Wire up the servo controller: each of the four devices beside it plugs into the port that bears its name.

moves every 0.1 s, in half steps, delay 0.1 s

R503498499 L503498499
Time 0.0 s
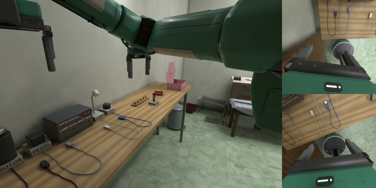C518 R497532415501600500567500574110e577485462 L438512320500600500566500575110e504489375

B501497496
B503490486
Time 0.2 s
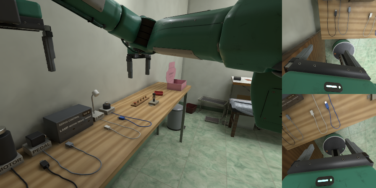C518 R497532415501600500567500574110e577485462 L438512320500600500566500575110e504489375

B507480473
B510471459
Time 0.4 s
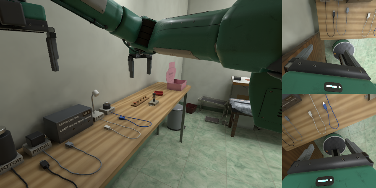C518 R500531419501600500569499573110e580485464 L438512326500600501568499573110e505489379

B512462447
B513454438
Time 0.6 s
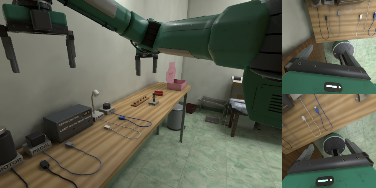C518 R510532434501600500573499568110e590485471 L442512345500600500573500568110e511489390

B515448430
B515446426
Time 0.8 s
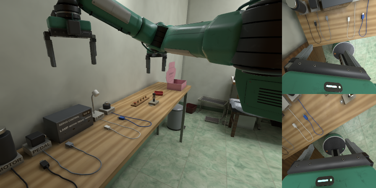C518 R525532453501600500580499561110e608485482 L449512371500600500579500561110e522489408

B515445423
B515444423
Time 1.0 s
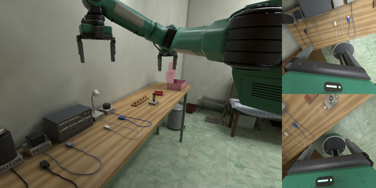C518 R545532473501600499586500551110e630485492 L461512400500600500586500552110e536489428

B515447427
B514452434
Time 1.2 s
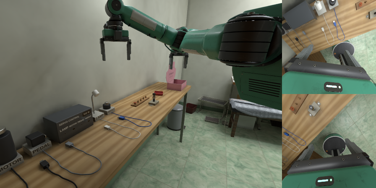C518 R567532490501600500591499541110e654485499 L475512427500600500591500542110e553489447

B512459443
B510467454
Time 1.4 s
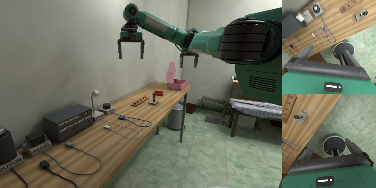C518 R588532503500600499595500532110e675485504 L490512449500600500594500533110e570489462

B508477467
B505486480
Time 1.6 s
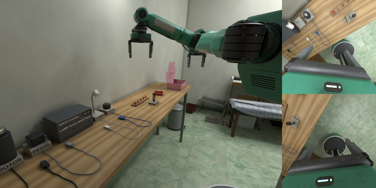C518 R602532510500600499596500527110e691485506 L501511462499600500596501527110e583489471

hold
hold
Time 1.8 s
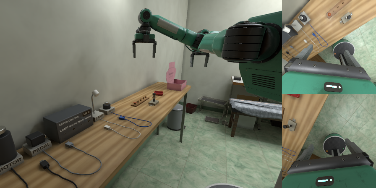C518 R607532513500600499597500524110e698485507 L505512467499600500597501525110e589489476

R496498495
hold
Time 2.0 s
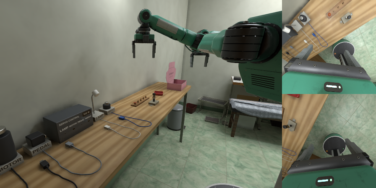C518 R606531512501600499597500525110e699485507 L504512466500600500597500525110e590489476

hold
L504498498500500500460
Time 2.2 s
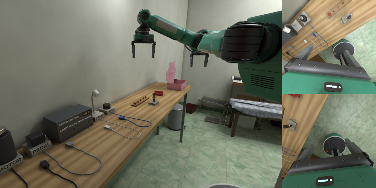C518 R606531512501600499597499525110e698485507 L504512466500600500597500525110e590489476

R521498502 L490508483502496501460
R543496505 L472520462503490502460
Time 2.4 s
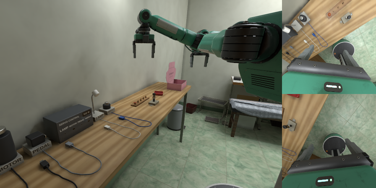C518 R607532512501600499597500525110e699485507 L504512466500600500597500525091e590489476

R567496511 L459532443505484503460
R585496516 L448540431506480506500
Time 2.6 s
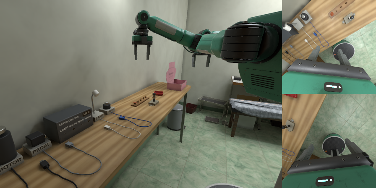C518 R612531513501600500597500525110e703485507 L500515462499600502596500529052e587490476

R593496519 L442546425507480507500
R593496519 L441548422507480507500
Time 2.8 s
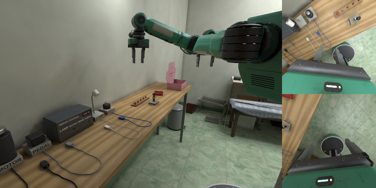C518 R621531515500600500597500525110e711486507 L494520454497600504593502537040e582492476

R578496514 L441546422506478506500
R558496510 L439546423506478506500
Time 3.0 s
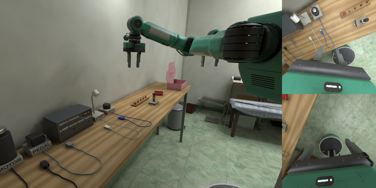C518 R631531518500600499597500524110e720486506 L488525447494600506590503543040e575494475

R533498505 L437546422507478507500
L439546423508478506500
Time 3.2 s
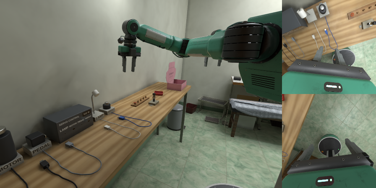C518 R636531519500600499597500525110e726487505 L481530439491599508586503551040e567497474

L440546424508480506500
L439546423506480506500
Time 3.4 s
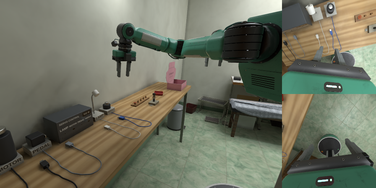C518 R637531519500600499597500525110e728487505 L474535431489599510582503557040e559498472

L441546422506478506500
L441546422507478507500
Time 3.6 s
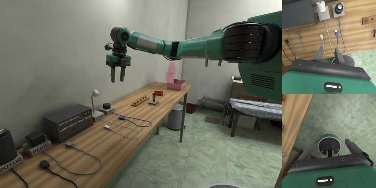C518 R636531519501600499597500525110e728487505 L468540423486598511577504563040e551500470

L441546422507478507500
L440544424506480506500
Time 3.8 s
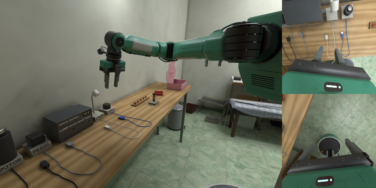C518 R636531519501600499597500525110e728487505 L461546415483598513572503570040e543502466

L440544424506480506500
L441546422507478507500
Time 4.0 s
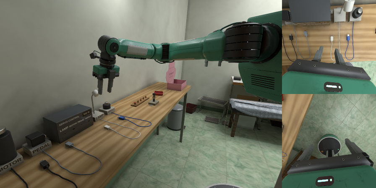C518 R636531519501600499597500525110e728487505 L454551407481597513566503575040e535504462

L443546423507478507500
R504498498 L442546425507478507500
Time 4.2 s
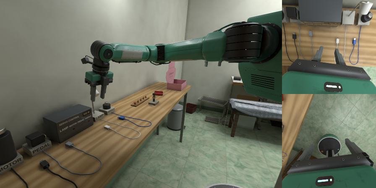C518 R636531519501600499597500525110e728487505 L448556399477596514560502580040e527505457

L441550429507478507500
L439556433506480506500
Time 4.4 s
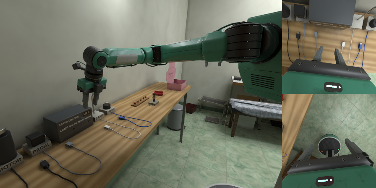C518 R636531518501600499597500525110e728487505 L441561391474595515553501585040e520506451

L443564442504484505500
L446572452504488505500
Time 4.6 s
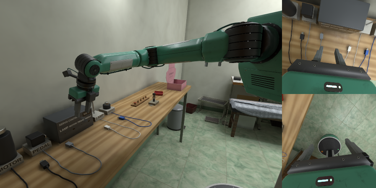C518 R636531518501600499597500525110e728487505 L435568385472595515547500588040e514508445

L456568468502492504500
L471556485
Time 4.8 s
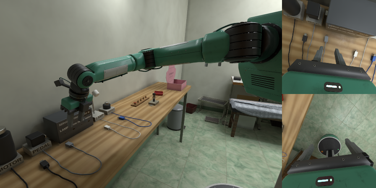C518 R636531518501600499597500525110e728487505 L429576380470594515544500590040e509511438

L485536497
L494518501
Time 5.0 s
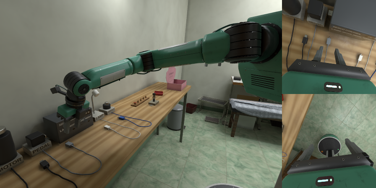C518 R636531518501600499597500525110e728487505 L426582379470594515543500590040e507513435

L498506499
hold
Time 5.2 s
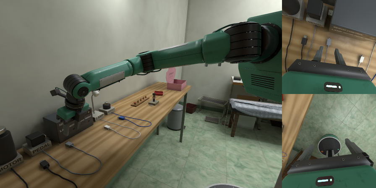C518 R637531519501600499597500525110e728487505 L425583379469594515543500590040e507515434

hold
hold
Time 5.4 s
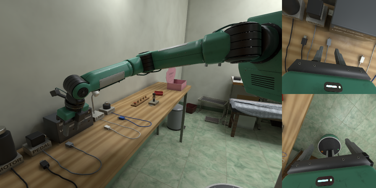C518 R637531519501600499597500525110e728487505 L425584379469594515543500590040e506515434

L503498499
L499510502
L492528504
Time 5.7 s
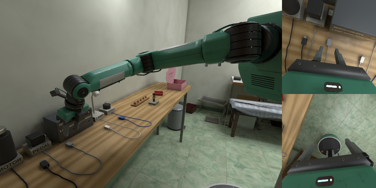C518 R636531519501600499597500525110e728487505 L425584379469594515543500590040e506515434

L484548506
L480560508
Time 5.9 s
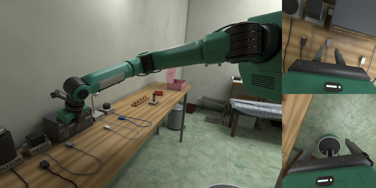C518 R637531519501600499597500525110e728487505 L424587380469594515543500590040e506516433

L480558508
L486546507501498503500
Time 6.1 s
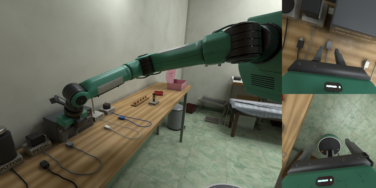C518 R636531518501600499597500525110e728487505 L422594381470594515543500590040e506519431

L492532504
L496518502500500500500
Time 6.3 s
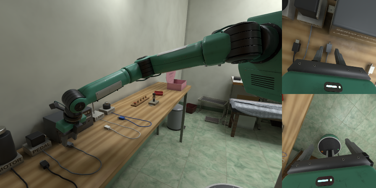C518 R636531518501600499597500525110e728487505 L420599381469594515543500590040e505521429

L498506499
hold
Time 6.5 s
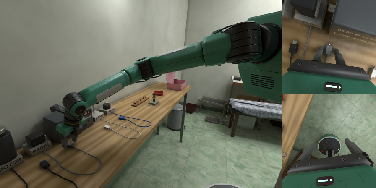C518 R636531519501600499597500525110e728487505 L419602382469594515542500591040e505522429

hold
L503496499500500500460
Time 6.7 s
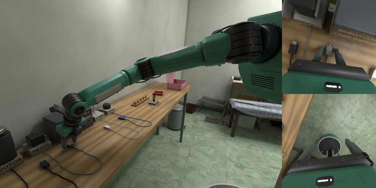C518 R636531519501600499597500525110e728487505 L419602382469594514543500590040e505522428

hold
hold
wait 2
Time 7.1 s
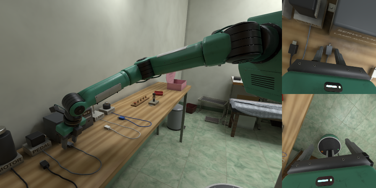C518 R636531519501600499597500525110e728487505 L419602382469594514543500590040e505522428

hold
L503496499
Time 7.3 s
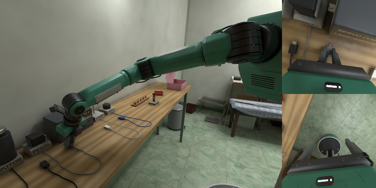C518 R636531519501600499597500525110e728487505 L419602382469594514543500590019e505522428

L510478507
L520456516500502500500
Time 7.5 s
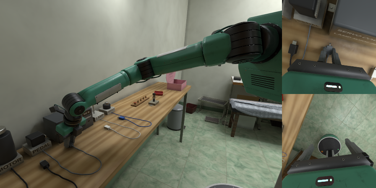C518 R636531519501600499597500525110e728487505 L419602382469594514543500590019e505522428

L538452540500504500500
L554464570500508500500
